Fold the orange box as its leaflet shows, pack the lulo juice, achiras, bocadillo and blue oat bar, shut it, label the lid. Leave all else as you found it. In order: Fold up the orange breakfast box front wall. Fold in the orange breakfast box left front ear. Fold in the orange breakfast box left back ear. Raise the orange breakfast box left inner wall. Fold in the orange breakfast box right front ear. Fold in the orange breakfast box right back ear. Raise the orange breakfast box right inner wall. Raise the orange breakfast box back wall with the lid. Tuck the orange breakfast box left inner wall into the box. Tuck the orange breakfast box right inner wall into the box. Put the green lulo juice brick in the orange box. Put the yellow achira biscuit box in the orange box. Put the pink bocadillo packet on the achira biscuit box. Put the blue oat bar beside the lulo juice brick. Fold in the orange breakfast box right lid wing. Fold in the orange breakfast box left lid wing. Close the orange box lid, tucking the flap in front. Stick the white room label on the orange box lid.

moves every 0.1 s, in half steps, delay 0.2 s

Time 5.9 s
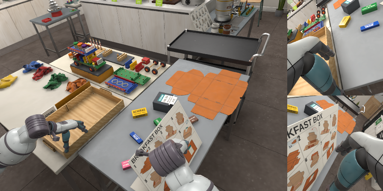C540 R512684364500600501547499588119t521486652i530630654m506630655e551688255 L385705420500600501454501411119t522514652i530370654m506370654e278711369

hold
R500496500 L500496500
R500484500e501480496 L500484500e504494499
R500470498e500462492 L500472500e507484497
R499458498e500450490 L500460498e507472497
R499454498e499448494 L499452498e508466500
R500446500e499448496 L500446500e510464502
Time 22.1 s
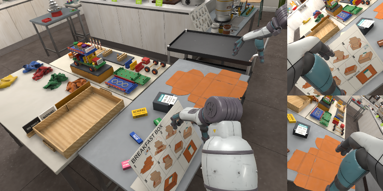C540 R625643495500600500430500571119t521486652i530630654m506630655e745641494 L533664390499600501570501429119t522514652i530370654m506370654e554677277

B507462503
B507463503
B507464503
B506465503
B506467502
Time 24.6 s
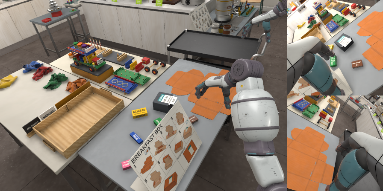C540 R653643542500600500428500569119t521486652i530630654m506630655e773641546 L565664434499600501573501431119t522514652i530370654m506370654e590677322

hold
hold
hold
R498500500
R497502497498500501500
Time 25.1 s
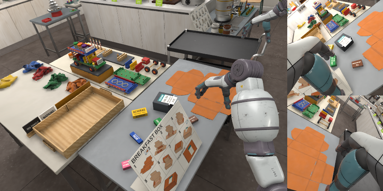C540 R653643542500600500428500569119t521486652i530630654m506630655e773641546 L565664434499600501573501431119t522514652i530370654m506370654e590677322

R493506494495498503500
R490510491495496505500
R485512486492496506500
R481514483490496508500e502508499
R478516480488494509500e506508499
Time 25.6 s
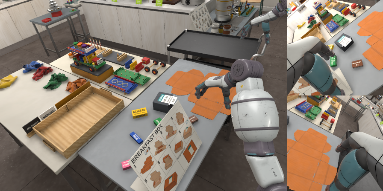C540 R650645540497600496426500567119t521486652i530630654m506630655e773643545 L565664434499600501573501431119t522514652i530370654m506370654e590677322

R477516476485494511500e506512499
R475518474483494512500e507518497
R472516471480492514500e505518497
R469518466476492515500e507522497
R468520462473494518500e509526496
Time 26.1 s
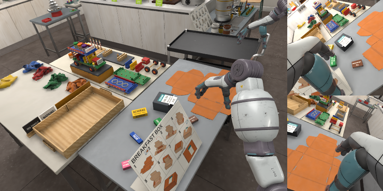C540 R643649532487597482422501562119t521486652i530630654m506630655e774646545 L565664434499600501573501431119t522514652i530370654m506370654e590676322

R468514462471496520500e509526496
R468512460469496519500e509528496
R467510457466496521500e510530494
R467504457463496524500e512530493
R468500460459498525500e514532493
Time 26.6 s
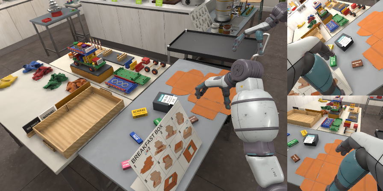C540 R633653520473585456418504558119t521486652i530630654m506630655e775653544 L565664434499600501573501431119t522514652i530370654m506370654e590677322

R470496462457500525500e512534493
R472488469455502524500e512536491
R473484475451504525500e515536489
R475482484448506527500e517536490
R479478495447510526500e519538488
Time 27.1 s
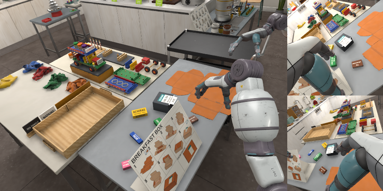C540 R624649510456553428417507555119t521486652i530630654m506630655e778662542 L565664434499600501573501431119t522514652i530370654m506370654e590677322

R484476507445512526500e520540486
R487476520442516527500e522540485
R490480535440518527500e520540484
R494482550441520525500e520538484
R499488564439524525500e521538482
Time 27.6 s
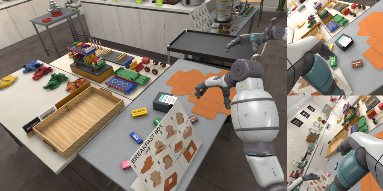C540 R619640513440500420421516559119t521486652i530630654m506630655e783671538 L565664434499600501573501431119t522514652i530370654m506370654e590677322

R504498577437526524500e521538482
R509506591435528524500
R510508597433530523500
R503502593429528520500e496514493
R489494582430524518500
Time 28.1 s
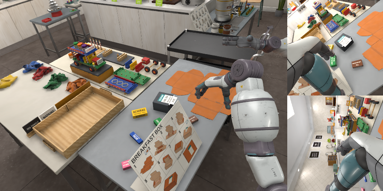C540 R621637536431446452430535562119t521486652i530630654m506630655e787682533 L565664434499600501573501431119t522514652i530370654m506370654e590677322

R475494570435520515500
R468500558438518512500e453492509
R465510551439516506500e451490509
R464522547440516502500
R464532541441516498500
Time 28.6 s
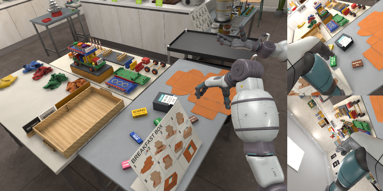C540 R615636557436424505434559546119t521486652i530630654m506630655e778681535 L565665434499600501573501431119t522514652i530370654m506370654e590677322

R464544533442516494500
R464554522445516491500
R466562513446514485500e453474509
R470568503447514481500e455470510
R477570494449514480500e453472507
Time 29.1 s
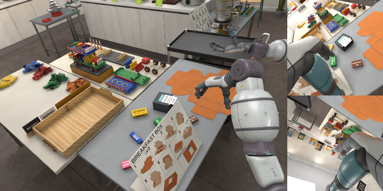C540 R606650567436442551442580517119t521486652i530630654m506630654e764677537 L565665434499600500573501431119t522514652i530370654m506370654e590677322

R479574483452514478500e454474505
R485572476455512475500e456474504
R490568471455512473500e456476502
R499562477454516477500e457480500
R505550489449522482500
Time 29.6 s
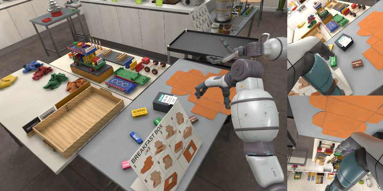C540 R601671564437484576460590485119t521486652i530630654m506630654e753671538 L565664434499600501573501431119t522514652i530370654m506370654e590677322

R511536505441528490500
R514524518435534497500e464512487
R517518523434536501500e467524484
R519518517436536503500e471526483
R520514509440534502500e475522484
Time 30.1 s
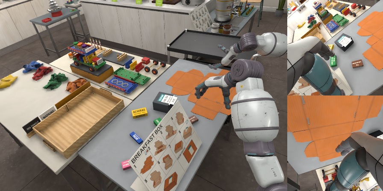C540 R606683565458534584457574449119t521486652i530630654m506630654e743672536 L565664434499600501573501431119t522514652i530370654m506370654e590677322

R518514500442530501500e477520484
R518512494445526499500e479520485
R516510492449522500500e481520485
R515508487451518499500e483520486
R516506485453516499500e484518488
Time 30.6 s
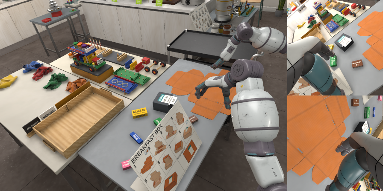C540 R612689564478575563440540431119t521486652i530630654m506630654e737678532 L565664434499600501573501431119t522514652i530370654m506370654e590677322

R516504485457514498500e486516489
R513502487462512497500e486514489
R511500486466510498500e488512489
R511498486469508499500e490512489
R509498488474506498500
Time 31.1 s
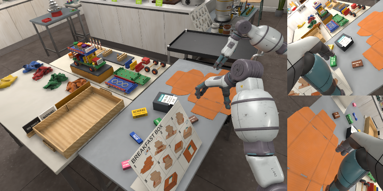C540 R616690558484594531431512428119t521486652i530630654m506630654e733682528 L565664434499600501573501431119t522514652i530370654m506370654e590677322

R509500490478506497500
R508498494482504498500
R505498495486502499500
R503498497492502500500
R503500497496502501500
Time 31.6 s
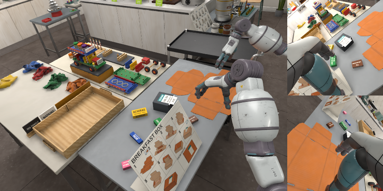C540 R618690555486598512428499430119t521486652i530630654m506630654e732684527 L565664434499600501573501431119t522514652i530370654m506370654e590677322

R500500498498500500500
R500500500
hold
hold
L518504521501500502500
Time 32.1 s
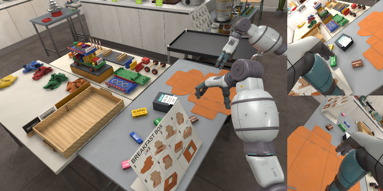C540 R618690555486599510428497431119t521486652i530630654m506630654e732684527 L565664434499600501573501431119t522514652i530370654m506370654e590677322

L537510544
L556516569503500503500
L567518584505500505500
L575522592504500507500
L580522595506500508500
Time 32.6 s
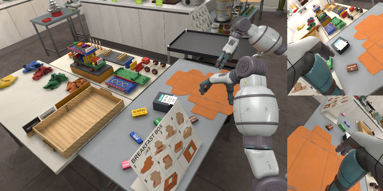C540 R618690555486599510428497431119t521486652i530630654m506630654e732684527 L576667447496600503573505432119t522514652i530370654m506370654e590681334

L582522597507500506500
L582524597507500506500
L582524597506500508500e518522599
L582526597506500508500e521520595
L580532595507500506500e527522593
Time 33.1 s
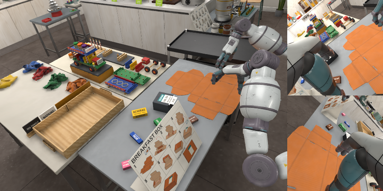C540 R618690555486599510428497431119t521486652i530630654m506630654e732684527 L598674474490599509573513432119t522514652i530370654m506370654e593689361

L576538594507500506500e533526586
L572546587506498508500e538528575
L566550577506500508500e537528562
L553544562507500506500e533524545
L538534546505500503500e525518533
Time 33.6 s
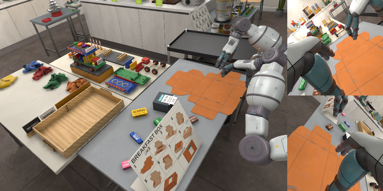C540 R618690555486598510428497431119t521486652i530630654m506630654e732684527 L618684498484598514572521434119t522514652i530370654m506370654e602696383

L521516525
hold
hold
hold
hold
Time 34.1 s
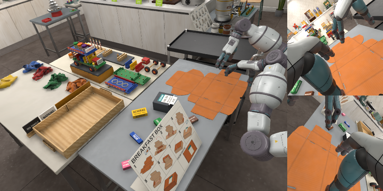C540 R618690555486598510428497431119t521486652i530630654m506630654e732684527 L623689504482597516572524435119t522514652i530370654m506370654e606698388

Li499500500m500508500
Li496500500m500539493
Li494500499m501566467
Li494500499m502559446
Li496500499m505531455
hold
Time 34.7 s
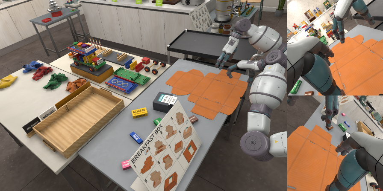C540 R618690555486598510428497431119t521486652i530630654m506630654e732684527 L623689504482597516572524435094t522514652i525371653m505428632e606698388

Lm500503491
Lm500501494
hold
hold
R490518498 L502514499503498503500t500497501i500502501
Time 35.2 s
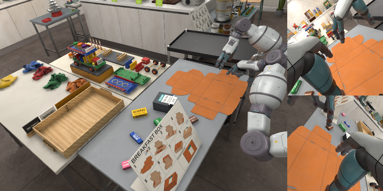C540 R618690555486598510428497431119t521486652i530630654m506630654e732684527 L623689504482597516572524435085t522514652i522371652m509446594e606698388

R481536493499498498500t500506501i500496501m500498500 L503528495505496505500t500498501i499505502m500500499
R478544491499496498500t500501500i500499500 L503534495504494507500t500496501
R477540493500494498500t500503501i500497501m500496500 L503532495504494507500t500496501i500509502
R479542493t500504500i500495500m500495500 L505532495504494507500t500489503i501515503m500500497
R480540491500496500500t500507501i500494501m500495500 L503532495504494507500t499496500i500502500m500499500
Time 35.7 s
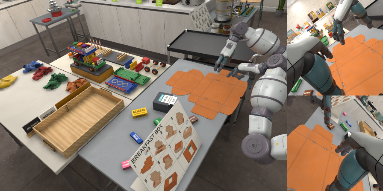C540 R614697553487599509429498429118t522489652i530627654m506629654e729685525 L624694504478596518573529438079t522510653i521376654m509446593e607702385

R480540491499496498500i500496500m500495500 L503532495504494507500t500497500i500498499m500500501e504512484
R479542493499496498500t500505500i500496500m500495500 L503532495504494507500i500498499
R477542493500496498500m500495500 L503532495504494507500t500498499i500502499
R480544491500496498500t500504500i500497500m500495500 L505532495504494507500i500503499
R480542491500496498500t500504500i500497500m500495500 L505532495506496508500t500497500i500503500
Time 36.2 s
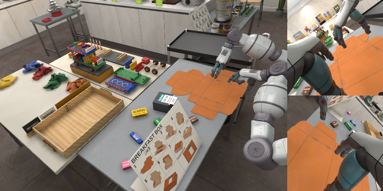C540 R609709551489599508432498427101t522498653i530619655m506620654e723687521 L624703502470593521574536443069t522504654i522383655m509446593e610706381

R480540491500496500500t500504500i500497500m500495500 L505532495506496508500t500495500i500504500
R477540493498496500500t500504500i500497500m500495500 L504532493504494507500t500495500i500504500e509512488
R479542493499496498500t500504500i500497500m500495500 L503532495504494507500t500496500i500505500e508510492
R477540493500496498500t500504500i500497500m500495500 L505532495504494507500t500496500i500504500e509514490
R479544493500496498500t500504500i500497500m500495500 L505534495505494505500t500496500i500505500e511516490
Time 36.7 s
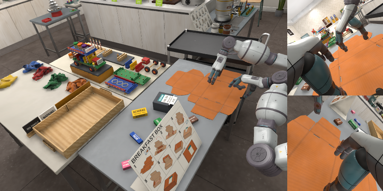C540 R603720549490599506435499424089t522504653i530614655m506612654e717688518 L625711501463590524574544449059t522497653i522389654m509446593e612710377

R481546493t500504500i500497500m500496500 L505530495505494505500t500496500i500504500
R485552492500498498500t500504500i500497500m500497500 L503532495504494507500t500496500i500505498
R493552496i500497500 L503534495504494507500t500496500i500504496
R498542500i500497500 L505534495504496507500t500496500i500504494
R502530500i500497500 L505542497506496510500t500496497i500503494e512514491
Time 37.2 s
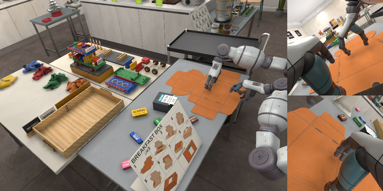C540 R598733547492599506437500422078t522510653i530609655m506606654e712688514 L626720500456586526574551456049t522491653i522397653m509446593e616715375

Rt500507500i500496500m500497500 L502558499506494510500t500496495e513518489
Rt501514499i501492500m500495499 L496568501506496510500t500495492e516520485
Rt501519499i501489500m500495499 L495566505505500512500t500495502i500505500m500500499e514518485
Rt501516499i501490500 L497544503t500501502i500499500m500499500e509510490
Rt501509500m500501500 Lt498500497i500499500m500500501
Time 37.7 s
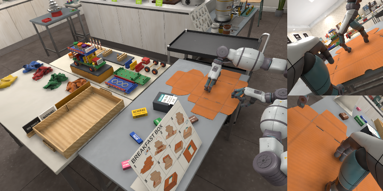C540 R598734547491599506437499422074t521511653i529609654m506602654e712689514 L627733499448580529570560462040t522484647i522401646m509446593e619719371

Rt501503500i500492500 Lt498500495m500500501
Rt501500501i500494501m500503501 Lt500499496
Rt501499501i500495501 L497502505500500500500
Rt501498500i501496500m500502500 Lt501500499
Rt501497500i501497500m500502500 L490502508
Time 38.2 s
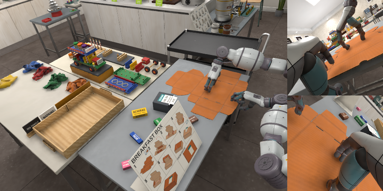C540 R598734547491599506437499422068t520516653i529606655m506603654e711689514 L627737499446579530569562462039t522483645i522401647m509446593e620720370

Rt501496500i501498500 L477504517
L470504522
L475502521
L482494514e492490508
L488482509499500498500e489488510
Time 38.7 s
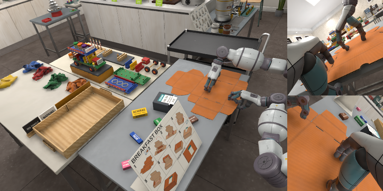C540 R597734547491599506437499422070t521516653i529606654m506605654e711689513 L622737502446579530569562462039t522483645i522401647m509446593e619719372

L488472509497500493500e489486510
L485468513496500493500e489486514
L475466521496500491500e486482517
Rt501496500 L460460530495500488500e484476525
L451456536494500490500e481472528
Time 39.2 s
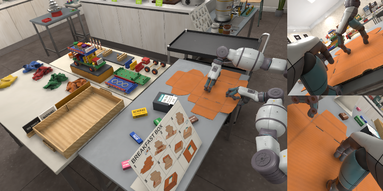C540 R597734546491599506437499422070t520516653i529606654m506605654e711689513 L619730504450582528572557460041t522485645i522401647m509446593e616715375

L448458539t501497500e481472528
R505534505500500498500t501496501 L443470542t501496499e483474527
L438482545t501495499e486476523
L438498545e491480520
L442512544t501495498e495486519
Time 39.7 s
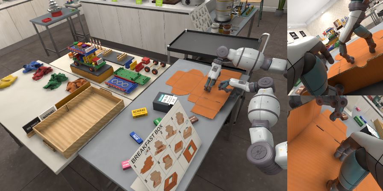C540 R597734547491599506437499422070t520516653i529606654m506605654e712689514 L606721514453585525574553459042t522486646i522401647m509446593e612709382

L463502528t501495498e495490513
L495474505e493490504
L515458479499512498500e477486474
L520464458491536494500e455474428
L516480440486554490500e437460391
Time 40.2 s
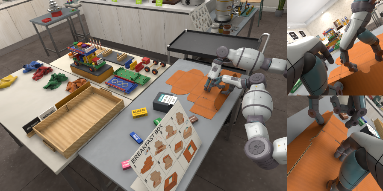C540 R597734547491599507437499422070t520515653i529606654m506605654e712689514 L602715517455585526573552456037t523481644i522401647m509446593e609705383

L515488436484564488500t499500500e433444375
L515496438482568488500t499501501e437430376
L516496440482568488500t499502501e441416383
L516496440483566486500
L514496442483564484500t500501500
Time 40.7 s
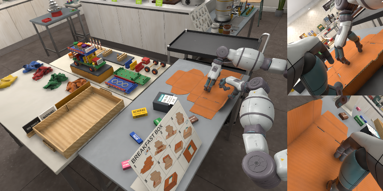C540 R597734547491599507437499422070t520515653i529606654m506605654e712689514 L608712501478592531539538416038t522482645i522401647m509446593e593689353

L511496451485558486500t500501500
L509498463486546489500
L506498477492530490500
hold
hold
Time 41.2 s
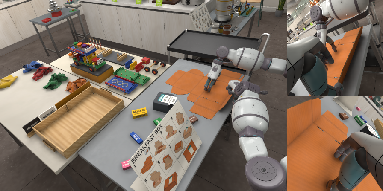C540 R597734547491599507437499422070t520515653i529606654m506605654e712689514 L612710488498597525500525403039t522483645i522401647m509446593e585671338

hold
hold
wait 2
L495506505
L495508505
hold
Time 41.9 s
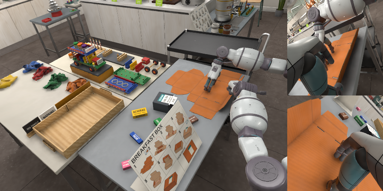C540 R597734547491599507437499422070t520515653i529606654m506605654e712689514 L612710488500597525499525403039t522483645i522401647m509446593e584670338

hold
hold
hold
Le508518502
Le516542502
Le521554505
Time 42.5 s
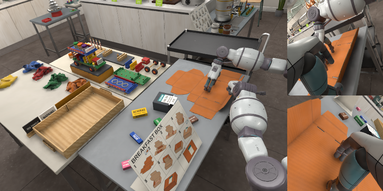C540 R597734547491599507437499422070t520515653i529606654m506605654e712689514 L612711488500597525499525403039t522483645i522401647m509446593e585672338

Le523554506
L497502505e529564507
L499506504e531562509
Le528556511
Le530556511
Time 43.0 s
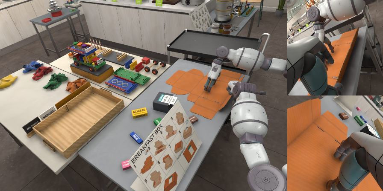C540 R597734547491599507437499422070t520515653i529606654m506605654e712689514 L612711488500597525499525403039t522483645i522401647m509446593e591687339

Le534556514
Le536554515
hold
Le509512506
hold
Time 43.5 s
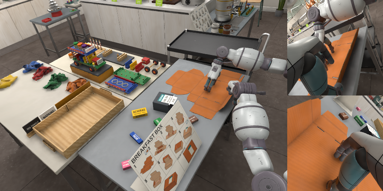C540 R597734547491599507437499422070t520515653i529606654m506605654e712689514 L612711488501597525499525403039t522483645i522401647m509446593e599700342

hold
hold
L489518504512498501500
L479536503527492500500
L467556502537488500500
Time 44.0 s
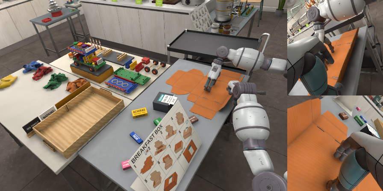C540 R597734547491599506437499422070t520515653i529606654m506605654e712689514 L611712488500596528500528404039t522483645i522401647m509446593e601701340

L459568507538486503500
L454574520524486502500
L453564534510490500500
L452528548502504500500
L454494555500520502500
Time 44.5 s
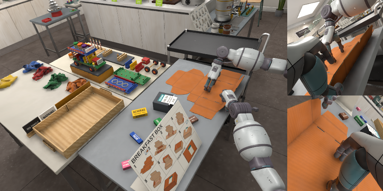C540 R597734547491599507437499422070t520514653i529605654m506605654e712689514 L600727493495587550509550414039t522483645i522401647m509446593e612713332

L459474562500530502500e432428562
L474478568498536500500e458456581
L497482573500542498500e481480596
L518486574500546498500e494490603
L536490566500546500500e503494601
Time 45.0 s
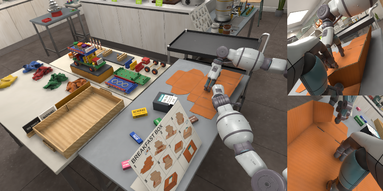C540 R597734547491599507437499422070t520515653i529605654m506605654e712689513 L594722509509587549485550415040t522484645i522401647m509446593e600701350

L551496555500544500500e509498593
L560504541500538500500e514502573
L565512528500534500500t500499500e515506557
L566518516500528500500e516508537
L561522504499520498500e514512520
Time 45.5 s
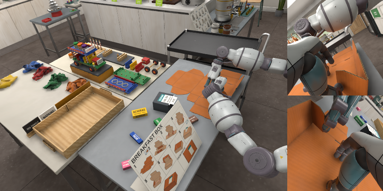C540 R597734547491599507437499422070t520515653i529606654m506605654e712689514 L610721521526587543453550427040t522483645i522401647m509446593e603701373

L525506498e503504505
R505528505 L486484497498500500500e491492496
R507510506 L469456493500492500500e481480483
R510488511499504498500 L478444487500488498500e478478470
R525478543500504500500 L491430479500484500500
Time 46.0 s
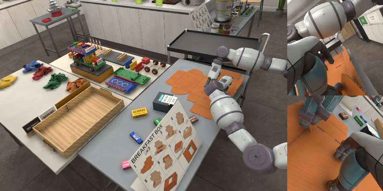C540 R598734547491599506437500422071t520514653i529606654m506605654e712689514 L614719520529587540449550430039t522483645i522401647m509446593e603701373

R540476575t500498500i500501500 L497426477500482500500
R537502568i500501500 L455450491498468500500
R520532538t500499500 L403486512496452499500
R503550513 L373504524496446501500
R497546503 L366504526496444501500
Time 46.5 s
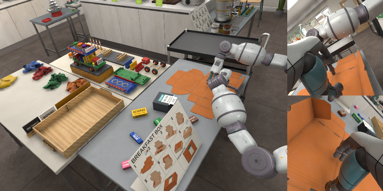C540 R606733560491599506436499423074t521511653i530606655m506605654e714685518 L603704518518587545469549418039t522483645i522401647m509446593e596694364

R502544500m500501500 L368502528496442501500
R501546502 L367508530495442503500
L368528527495446503500
L377552514495452503500
L405588492496468501500e516526502
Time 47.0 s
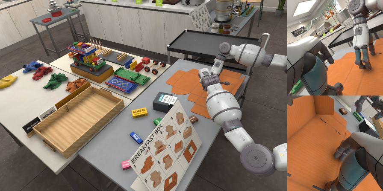C540 R605734560491599507436499423075t522510653i529605654m506606654e713684517 L568705524495589545513545412039t522483645i522401647m509446593e595690368

Rt499502500 L436614477498484501500e515532481
Ri501501501 L460610476e516532477
L482590490e515526487
L492562500
Ri501502501 L497554503
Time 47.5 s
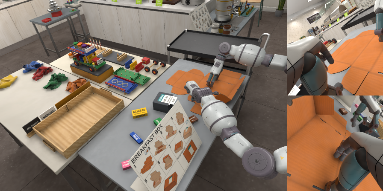C540 R605734560491599506436499423075t522509653i530605654m506606654e713684517 L552727519488590542526544414039t522483645i522401647m509446593e598697366

Rt498503501 L497534505
Lt501502501
L495520505500500500500
Lt501505501
Lt501506501
